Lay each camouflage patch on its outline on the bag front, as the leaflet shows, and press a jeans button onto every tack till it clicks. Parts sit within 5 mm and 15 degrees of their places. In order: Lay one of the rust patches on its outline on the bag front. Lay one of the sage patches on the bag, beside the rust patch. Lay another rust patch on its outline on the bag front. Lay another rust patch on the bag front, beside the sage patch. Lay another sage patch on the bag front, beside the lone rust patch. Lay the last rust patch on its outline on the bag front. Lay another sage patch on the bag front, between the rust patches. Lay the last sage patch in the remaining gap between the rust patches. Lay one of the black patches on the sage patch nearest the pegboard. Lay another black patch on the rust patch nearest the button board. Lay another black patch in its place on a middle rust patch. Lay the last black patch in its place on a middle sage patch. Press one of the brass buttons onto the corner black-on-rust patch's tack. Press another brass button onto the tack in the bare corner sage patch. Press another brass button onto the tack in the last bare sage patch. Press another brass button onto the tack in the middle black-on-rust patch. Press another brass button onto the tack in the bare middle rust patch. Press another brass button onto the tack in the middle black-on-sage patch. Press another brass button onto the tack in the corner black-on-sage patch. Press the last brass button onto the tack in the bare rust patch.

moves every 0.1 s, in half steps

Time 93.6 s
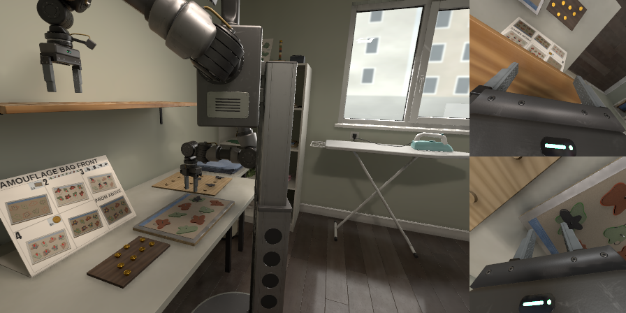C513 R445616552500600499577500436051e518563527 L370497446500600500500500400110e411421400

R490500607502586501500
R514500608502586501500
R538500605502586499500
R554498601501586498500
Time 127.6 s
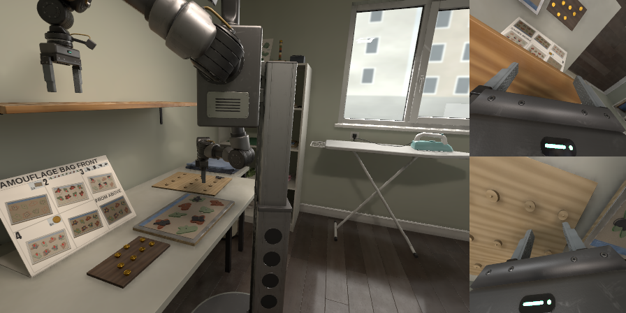C513 R457616591499600499524500403057e508566537 L371497446500600500500500400110e411421400

R534500618502458499500e442506543
R539502616501458498500
R543502617501460498500
R545504609500464500500
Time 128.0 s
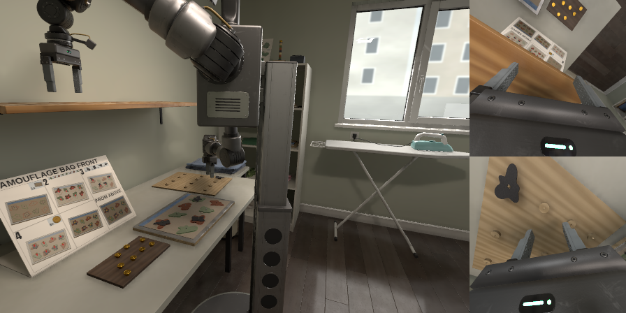C513 R464616614500600500550500413057e497567546 L371497446500600500500500400110e411421400

R542508598502478501500
R538510584
R528508560
R518504539
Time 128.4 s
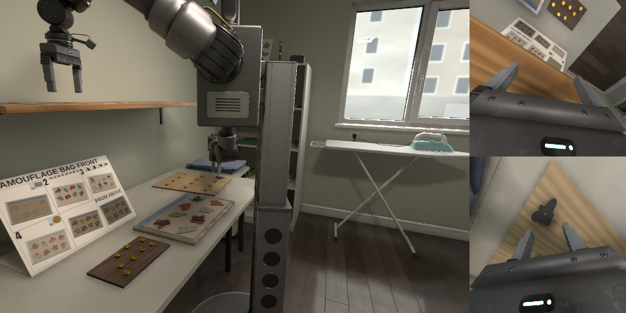C513 R472617630499600500558500419057e490566556 L371497446500600500500500400110e411421400

R510504517501500498500
hold
hold
hold
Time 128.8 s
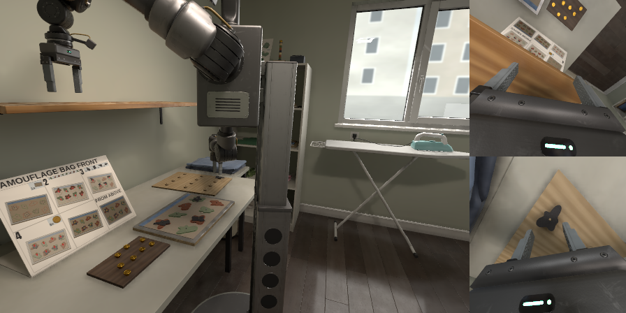C513 R473618633500600500558500419057e490565558 L371497446500600500500500400110e411421400

hold
R500516500
R500532500
R500538500
R500530500
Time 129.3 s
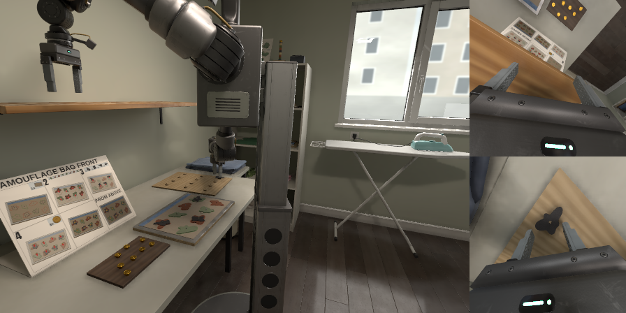C513 R473622633500600500558500419057e487565558 L371497446500600500500500400110e411421400

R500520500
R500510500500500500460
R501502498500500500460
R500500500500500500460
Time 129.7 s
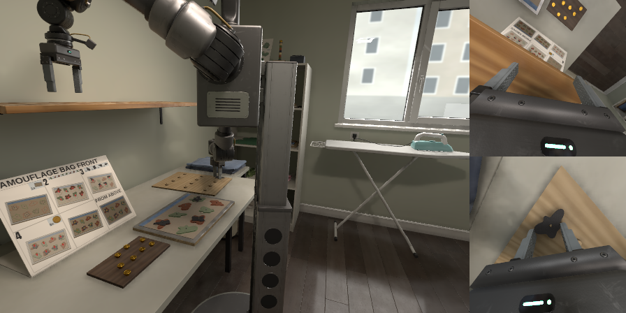C513 R473625633500600500558500419049e486565558 L371497446500600500500500400110e411421400

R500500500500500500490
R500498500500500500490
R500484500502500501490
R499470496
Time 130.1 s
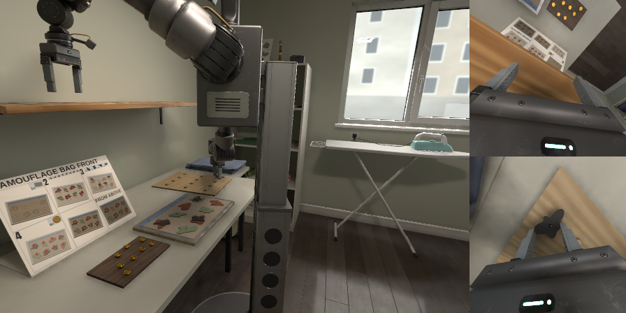C513 R473623633500600500558500419048e487565558 L371497446500600500500500400110e411421400

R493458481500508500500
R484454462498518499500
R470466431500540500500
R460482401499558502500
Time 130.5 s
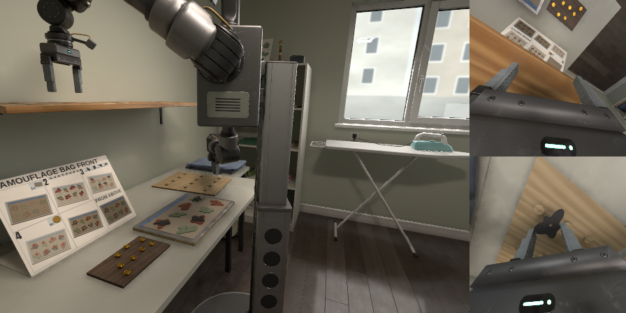C513 R469616624501600501543501410049e493566553 L371497446500600500500500400110e411421400

R461496376499570502500e563506435
R468500366498574501500
R480502361498574501500
R485502358498574501500
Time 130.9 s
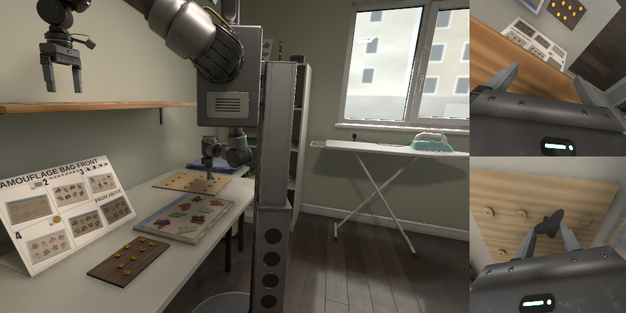C513 R463616598500600501496501400048e506566541 L371497446500600500500500400110e411421400

R493502358498574501500
R499500360498574501500
R504500357498574501500
R507500360500572500500e590464505
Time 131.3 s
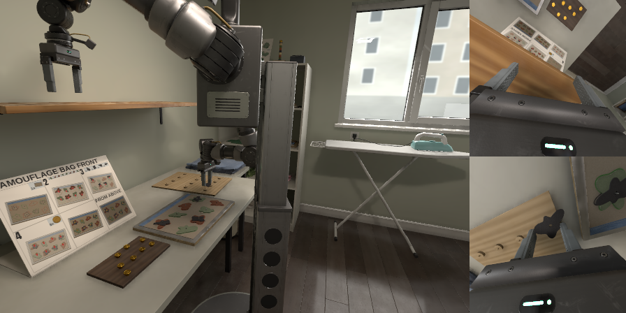C513 R463616571500600501449501414048e524562534 L371497446500600500500500400110e411421400

R509500367500570500500e581464528
R512500379499564502500e566466559
R511500391497558503500e543472573
R513500400498552501500e523476592
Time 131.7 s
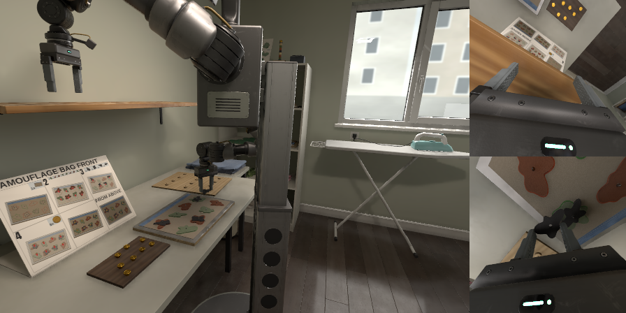C513 R466616548500600501418501442048e538555546 L371497446500600500500500400110e411421400

R511498405498550501500
R512498408498546501500
R512500408498542501500
R514500408498540499500
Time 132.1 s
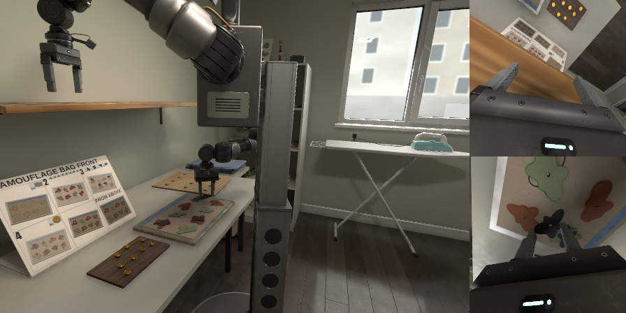C513 R468616530500600501405500469048e533552569 L371497446500600500500500400110e411421400

R516502411498530499500
R516504415498516499500
R514504429
R511504449
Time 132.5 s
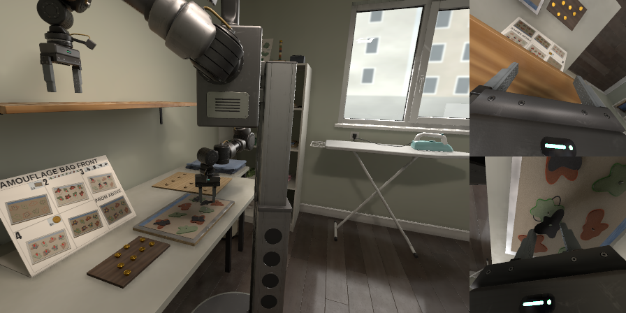C513 R471617516500600501402500479048e513554580 L370497446500600500500500400110e411421400

R506502473
hold
hold
R500500500
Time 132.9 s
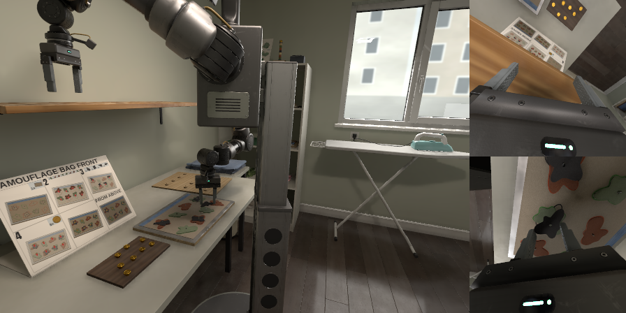C513 R472617514500600500402500480048e511555579 L371497446500600500500500400110e411421400

hold
hold
hold
hold
R500502500
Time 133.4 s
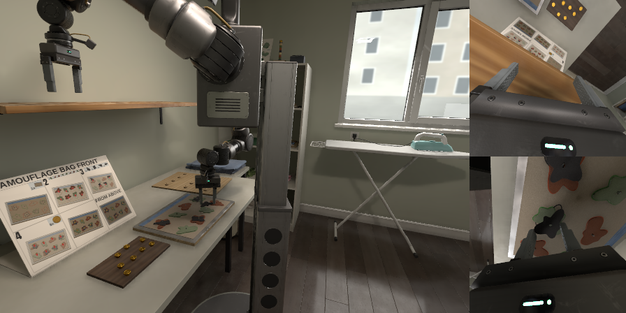C513 R472617513500600500402500480048e511555579 L371497446500600500500500400110e411421400

R499512502
R499524502
R502526501
R500520500
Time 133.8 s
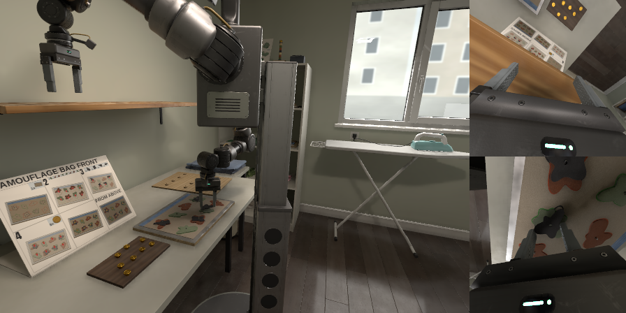C513 R472621514500600500402500479048e514556577 L371497446500600500500500400110e411421400

R500516500
R500514500500500500510
R500510500500498500508
hold
